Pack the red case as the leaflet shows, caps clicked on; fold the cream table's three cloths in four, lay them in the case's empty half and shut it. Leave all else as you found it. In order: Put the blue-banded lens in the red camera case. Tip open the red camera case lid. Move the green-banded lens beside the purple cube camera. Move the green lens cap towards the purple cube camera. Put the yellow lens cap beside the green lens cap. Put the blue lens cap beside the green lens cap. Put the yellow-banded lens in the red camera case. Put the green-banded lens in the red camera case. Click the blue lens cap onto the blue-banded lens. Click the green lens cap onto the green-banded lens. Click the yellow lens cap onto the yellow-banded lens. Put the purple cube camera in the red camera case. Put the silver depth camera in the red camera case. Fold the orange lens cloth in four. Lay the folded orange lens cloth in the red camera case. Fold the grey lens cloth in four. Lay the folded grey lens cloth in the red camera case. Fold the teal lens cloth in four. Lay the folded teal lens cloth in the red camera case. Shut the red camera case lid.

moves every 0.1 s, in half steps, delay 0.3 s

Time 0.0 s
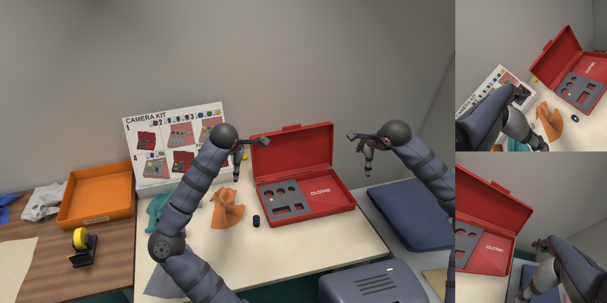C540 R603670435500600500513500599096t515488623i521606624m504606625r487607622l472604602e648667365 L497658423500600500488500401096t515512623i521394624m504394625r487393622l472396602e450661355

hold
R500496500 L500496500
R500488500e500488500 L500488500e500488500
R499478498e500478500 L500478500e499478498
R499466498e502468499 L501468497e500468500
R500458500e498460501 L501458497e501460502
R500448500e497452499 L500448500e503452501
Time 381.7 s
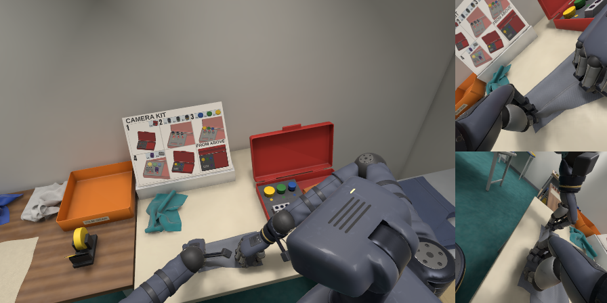C540 R504739383496600499401496486021t516532622i521568625m504569625r488570621l472572609e598659415 L462735385500600500514500401000t515463626i521449626m502451627r487453622l472451609e413678299

Rt502518495i500487497m501495498
Rt503526490i499485496m501493498
R500506500t503522490i499487496m500493498r500498500l500498500
Rt501512495i499492498m500494499r500497500l500497500
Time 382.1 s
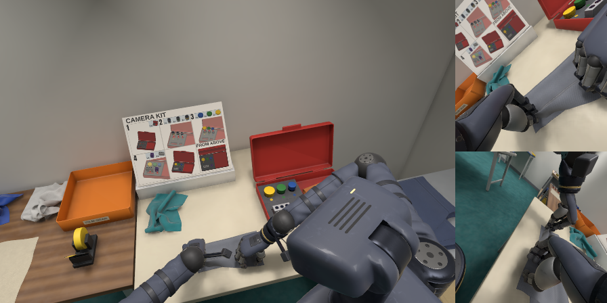C540 R504739383497600499401497486021t515532623i521568625m504569625r488566621l472567609e598659415 L462735385500600500514500401000t515463626i521449626m502451627r487453622l472451609e413678299

R502506499t501506498i500493498m500496500r500497500l500497500
R503508501t500501500i500495499m500498500r500497500l500497500
Rt500497502i500497500m500498501r500497500l500497500
Rt499494503i500499500m500499501
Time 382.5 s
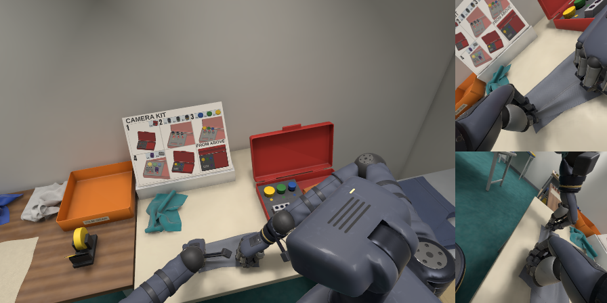C540 R504739383497600499401497486000t516547619i520560624m504563623r488563621l472565609e598660415 L462735385500600500514500401000t515463626i521449626m502451627r487453622l472451609e413678299

R504510500t499493503m500500501
Ri500501500
Rt500492502i500502501r500502500l500502500
Ri500504501m500502501r499500500l501500500
Rt500499501i500500501m500501501
Rt501507498i500496499m500499500r500499500
R503510501t502515495i500492498m500497500
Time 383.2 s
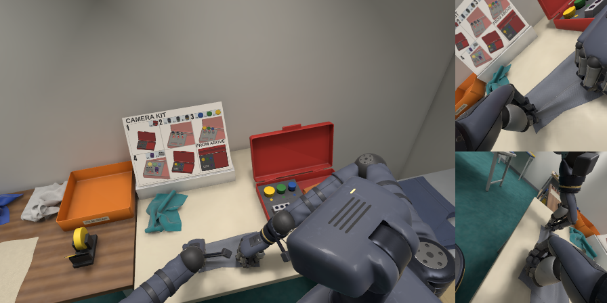C540 R504739383496600499401496486005t516541622i521560624m504563624r488560621l472562609e598660415 L462735385500600500514500401000t515463625i521449626m503451627r487453622l472451609e413678299

Rt503523489i500487495m500494498
R504508500501500497500t503521489i499487495m500493498
Rt503522488i499486495m500493498r500499500l500499500
hold
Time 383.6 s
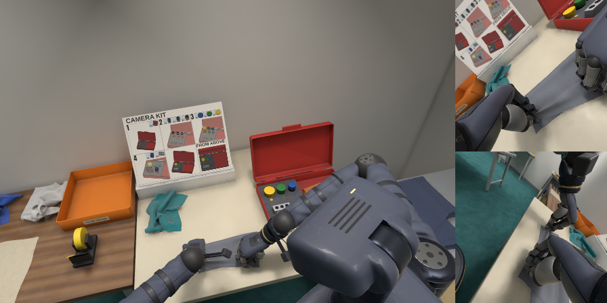C540 R504739383496600499401496486000t516545621i521559624m504562624r487560621l473561609e598660415 L462735385500600500514500401000t515463626i521449626m502451627r487453622l472451609e413678299

Ri500485494m501493498
R503510501t503522488r500499500l500499500
Rm500492498
R504510500r500499500
Rr500499500
Ri499484494
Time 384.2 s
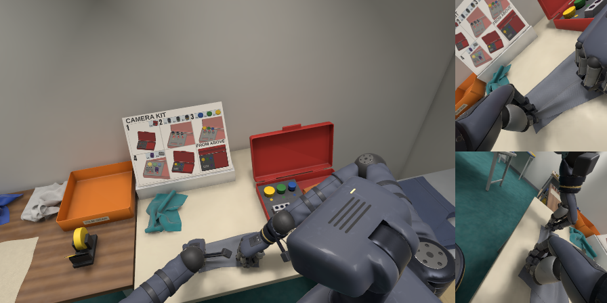C540 R504739383496600500401496486000t517546621i521560624m504561624r487558621l473560609e598660415 L462735385500600500514500401000t515463626i521449626m503451627r487453622l472451609e413678299

Rr500499500
R505506502t503523488 L499496503
R504496503l500499500 L497490504
R503482505m501492497r500499500 L498484508
R502468508i499483494 L497480511
R499462512t503523487l500499500 L496480514
R498464517r500499500 L494480519e499486514
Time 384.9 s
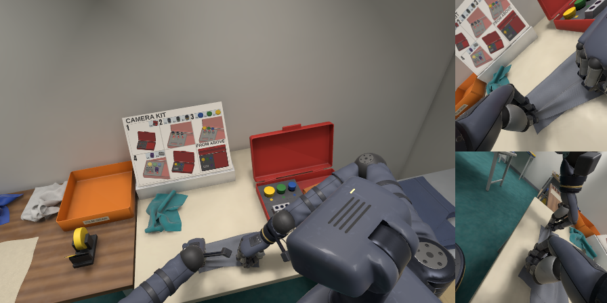C540 R504738384497600500401497486000t517547621i521560625m504561625r487558622l473559609e598658415 L462734385500600500514500401000t515463626i521449626m503451627r487453622l472451609e413677299

R497466524m500491497 L493482522
R497470529r500499500 L493482522
R495472530i498482493 L494484519
R495472528m500490496 L493484520
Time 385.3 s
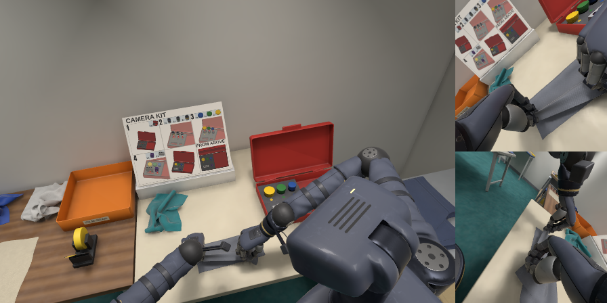C540 R504730386497600500401497486000t517547621i522560625m504562625r487557622l473558609e599651415 L461730389500600500514500401000t515463626i521449626m503451627r487453622l472451609e413675302

R495472528r500499500e498474496 L493486522
R494472531t503524487l500499500 L494486523
R493474533 L493488524
R494478535 L493490524
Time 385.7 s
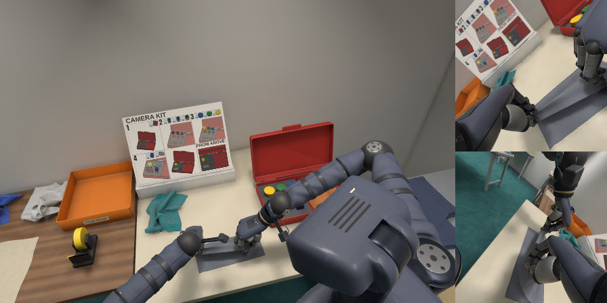C540 R503724393497600500401497486000t517547621i522559625m504561625r487556622l473558609e599645414 L460726393500600500514500401000t515463626i521449626m503451627r487453622l472451609e413674305

R495482537 L494492523
R495484537 L494492523
R493484538r500499500 L493492524
R493486538 L491494525
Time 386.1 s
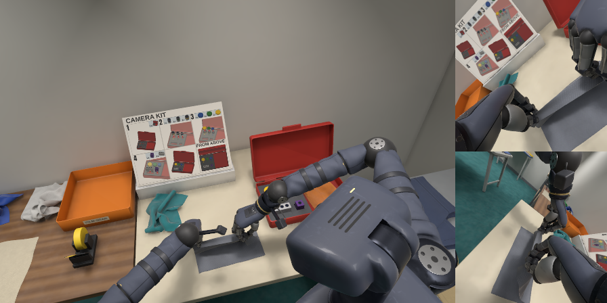C540 R501719399497600500401497486000t517547621i522560625m503561625r487556622l473557609e600643414 L459724398500600500514500401000t515463626i521449626m503451627r487453622l472451609e414674308

R491486539 L493496524
R493486538 L493496524
R493488538e496500500 L493498524
R492492540 L493500524
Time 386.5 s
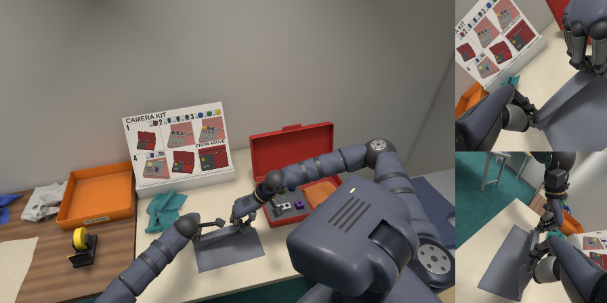C540 R499716408497600500401497486000t517547621i522560625m503562625r487555622l473557609e600646414 L457722404500600500514500401000t515463626i521449626m503451627r487453622l472451609e415673313

R492498540 L493504524
R492504540 L493508524
R493508542 L493510524
R494512540 L492512523e507498517
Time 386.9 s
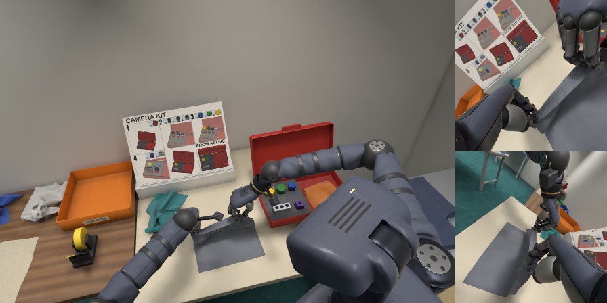C540 R497714416497600499401497485000t517547621i522560625m503562625r487555622l473557609e599648414 L456722409500600500514500401000t515463625i521449626m503451627r487453622l472451609e417674316

R496512534 L493512520
R496510527 L494508514
R500506516 L497506506
hold
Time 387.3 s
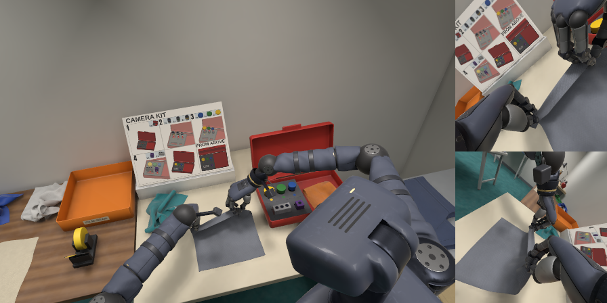C540 R496715424497600499401497485000t516547621i522560625m503562625r487555622l473557609e596652415 L455724415500600500514500401000t515463625i521448626m503451627r487453622l472451609e418674320

R501500502
hold
hold
hold
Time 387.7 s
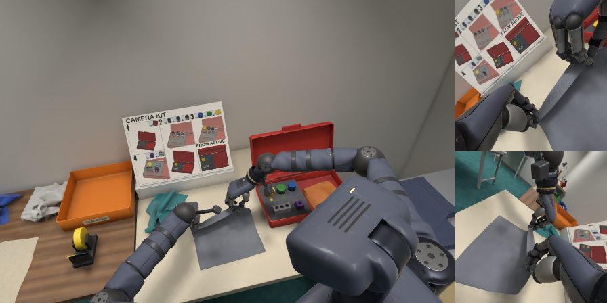C540 R495716427497600499401497485000t516547621i522560625m503562625r487555622l473557609e595653415 L455724416500600500514500401000t515463625i521448626m503451627r487453622l472451609e419674321

hold
hold
hold
hold
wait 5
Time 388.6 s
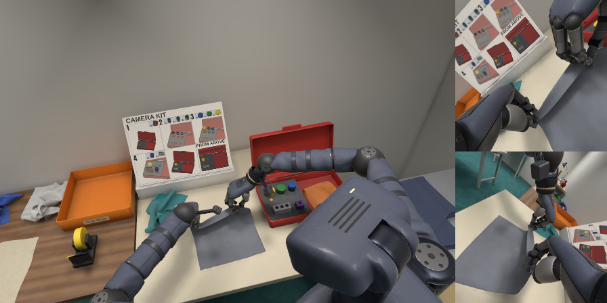C540 R495716427497600499401497485000t516547621i522560625m503562625r487555622l473557609e595653415 L455724416500600500514500401000t515463625i521448626m503451627r487453622l472451609e419674321

hold
hold
hold
hold
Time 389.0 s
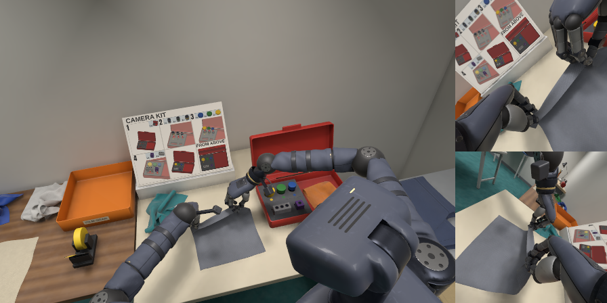C540 R495716427497600499401497485000t516547621i522560625m503562625r487555622l473557609e595653415 L455724416500600500514500401000t515463625i521448626m503451627r487453622l472451609e419674321

hold
hold
hold
hold
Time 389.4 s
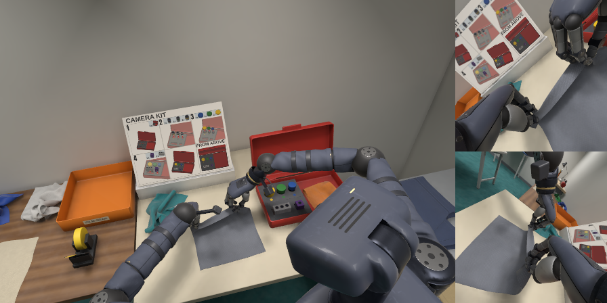C540 R495716427497600499401497485000t516547621i522560625m503562625r487555622l473557609e595653415 L455724416500600500514500401000t515463625i521448626m503451627r487453622l472451609e419674321

hold
hold
hold
hold
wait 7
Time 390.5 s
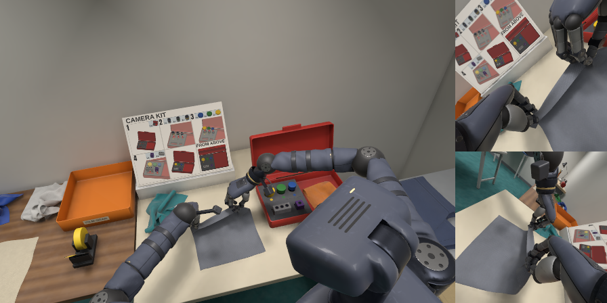C540 R495716427497600499401497485000t516547621i522560625m503562625r487555622l473557609e595653415 L455724416500600500514500401000t515463625i521448626m503451627r487453622l472451609e419674321

hold
hold
hold
hold
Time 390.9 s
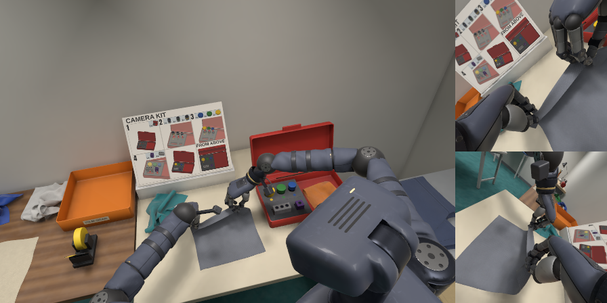C540 R495716427497600499401497485000t516547621i522560625m503562625r487555622l473557609e595653415 L455724416500600500514500401000t515463625i521448626m503451627r487453622l472451609e419674321

hold
hold
hold
hold
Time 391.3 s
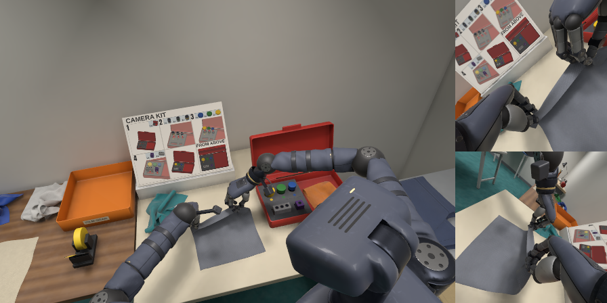C540 R495716427497600499401497485000t516547621i522560625m503562625r487555622l473557609e595653415 L455724416500600500514500401000t515463625i521448626m503451627r487453622l472451609e419674321

hold
hold
hold
hold
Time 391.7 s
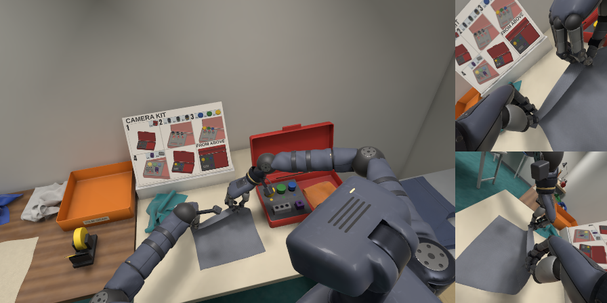C540 R495716427497600499401497485000t516547621i522560625m503562625r487555622l473557609e595653415 L455724416500600500514500401000t515463625i521448626m503451627r487453622l472451609e419674321

R503504494 L497504495497500499500
R505510488 L500506491494500501500
R506516481 L501506488491500500500
R506520477 L502508487490500498500
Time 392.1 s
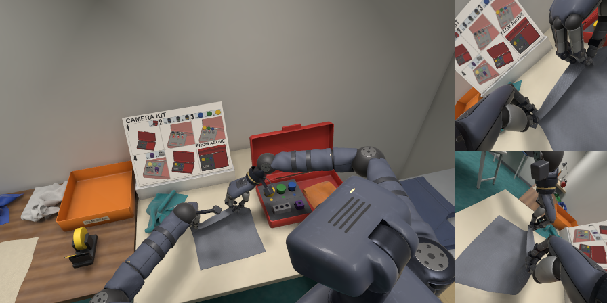C540 R495717427497600499401497485000t516547621i522560625m503562625r487555622l473557609e595653415 L455724416501600500514500401000t515463625i521448626m503451627r487453622l472451609e418674321

R508522473e504494500 L502508487490500498500
R508522473 L504508486488500499500
R507520471m501489496 L504508486488500499500
R507518471 L503508485490500498500
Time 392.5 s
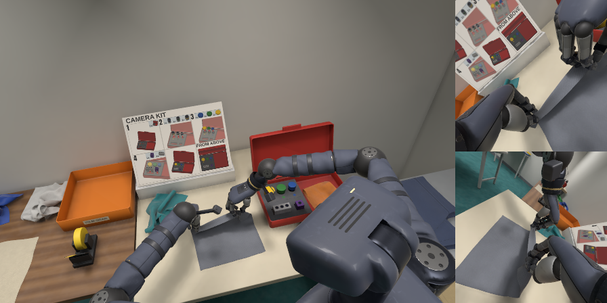C540 R496721422497600499401497485000t516547621i522560625m503562625r487555622l473557609e596653415 L455726413501600493514493401000t515463625i521448626m503451627r487453622l472451609e419674322

R507516471 L505508484490500498500
R506516469t503524486i498481492 L504508482490500498500
R506518469 L505508479490500498500
R506516469 L505510479490500498500
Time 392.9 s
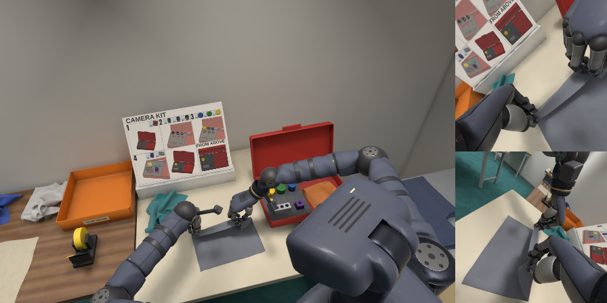C540 R498725416497600500401497486000t516547621i522560625m504561625r487555622l473557609e598652415 L456728410502599485514485402000t515463625i521449626m503451627r487453622l472451609e419674322

R506516469e497490499 L505510479487500498500
R506516469 L505510479487500498500
R506514469 L504508478490500498500
R506514469 L504508478490500498500
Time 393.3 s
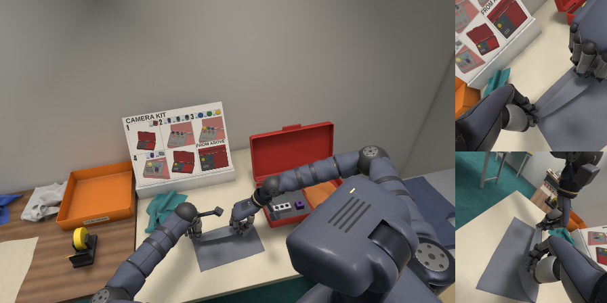C540 R499728409497600500401497486000t516547621i521560625m504561625r487555622l473557609e598651415 L457730405503597478514477404000t515463625i521449626m503451627r487453622l472451609e419674322

R506516469 L506510477490500498500
R507516471 L505510479490500498500
R507512478 L503508485490500498500e500494500
R504508486l500499500 L502504490
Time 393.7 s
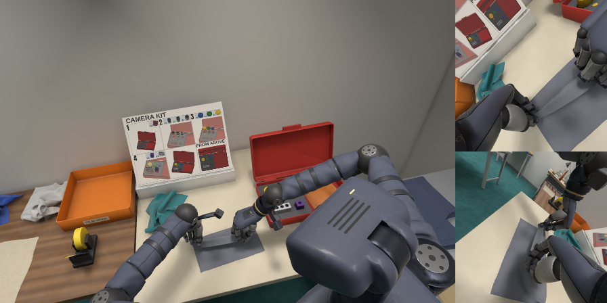C540 R500731404497600500401497486000t516547621i521560625m504561625r487555622l473557609e597650415 L458731401504596471514471405000t515463625i521449626m503451627r487453622l472451609e419674322

R502504492
L501502497
hold
hold
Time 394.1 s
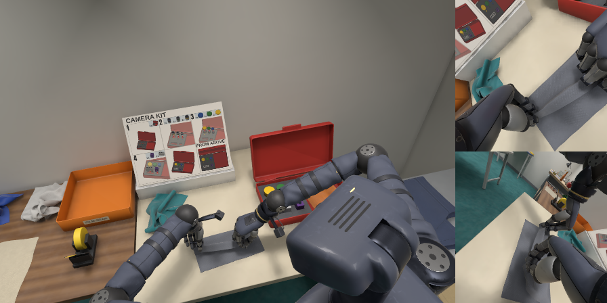C540 R501734399497600500401497486000t516547621i521560625m504561625r487555622l473556609e596650415 L459733398505594466514466407000t515463625i521449626m503451627r487453622l472451609e419674321

L503500496
R503502501500498500500 L506502490503496501500
R504502500 L508504485504494500500
R504502498499498498500 L511504483504492500500
R504502498499496498500 L513504482505492502500
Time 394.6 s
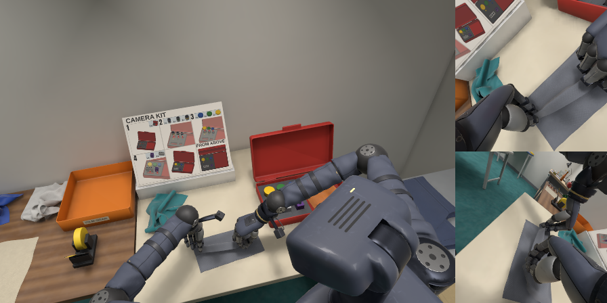C540 R501733399497600500401497485000t516547621i521560625m504561625r487555622l473556609e597650415 L459733397505594467514466407000t515463625i521449626m503451627r487453622l472451609e418674321

R504502498500496500500 L511504483505492502500
R505504497500496500500 L511506483507492501500
R505504497500494500500 L509506484510492502500
R505504497501494497500 L505506488514496504500
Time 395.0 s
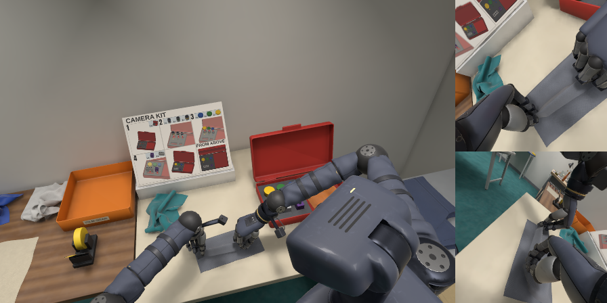C540 R502734399498600499401498483000t516547621i521560625m504561625r487555622l473556609e597651415 L462734394506596471520470407000t515463625i521449626m503451627r487453622l472451609e417675317

R507504496501494497500 L502506495516498505500
R507504496500494500500 L502508499519498506500
R507506496500494500500 L502506499519496506500t505461480
R505508497499494498500 L501506497519498506500
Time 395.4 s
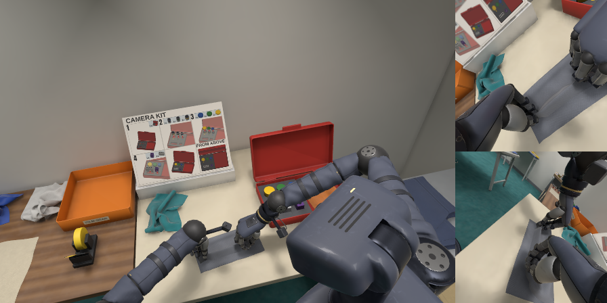C540 R503735399499600500402499479000t516547621i521560625m504561625r487555622l473556609e597652415 L463735391505598480525479405000t515463625i521448626m503451627r487453622l472451609e416677313

R502510499499494498500 L499506498518498504500
R501510497501494497500 L499506498515498503500
R500508500t503524487 L500504500511498503500i498522490
R503504501500498500500t502516492i499486495m500493497r500502500l500502500 L501504497t504471486i499515493m502506495r500496500l500497500
